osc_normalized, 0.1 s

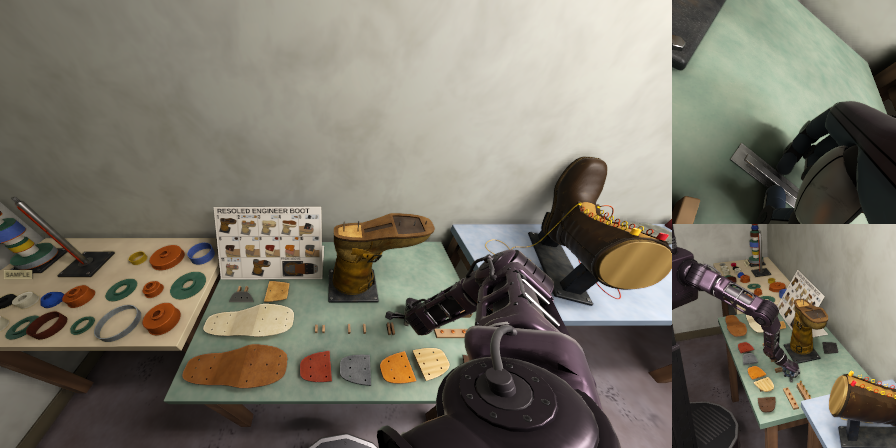R 332 -448 -1, 0 0 -100, 64 -77 0, 6, tips 15 24 91, 16 47 92, 5 37 54, -8 34 49, -18 34 44. Base. Camera 123 -45 753, 66 -38 -65, -50 -87 0

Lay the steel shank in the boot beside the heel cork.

[0.001, 0.001, 0.046, 0.000, 0.000, 0.000, 1.00, 0.000, 0.000, 0.000, 0.000, 0.000, 0.000, 0.000, 0.000, 0.000, 0.000, 0.000, 0.000, 0.000, 0.000, 0.000, 0.000, 0.000, 0.000]
